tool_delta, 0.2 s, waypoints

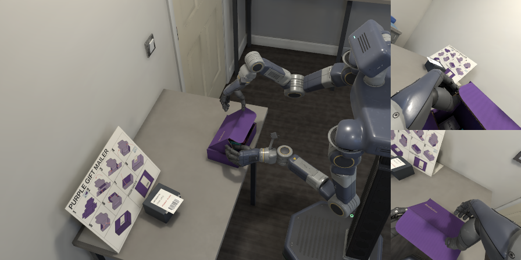R 49 1297 1299, 11 95 -30, -94 20 29, 62, tips 15 9 125, 21 85 126, 4 85 125, -12 85 122, -28 87 109. L 13 1384 1152, -75 13 64, 66 23 72, 0, tips 15 -40 123, 20 -53 125, 4 -51 125, -12 -52 120, -28 -50 109. Base. Camera 2377, -7 74 67, 100 9 0

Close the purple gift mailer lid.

R500482523495502512501t500500499i501500499m500500500r500500500l500500500 L499501500500500500500t499472486i499526485m501504498r500500500l500499500 B500500500
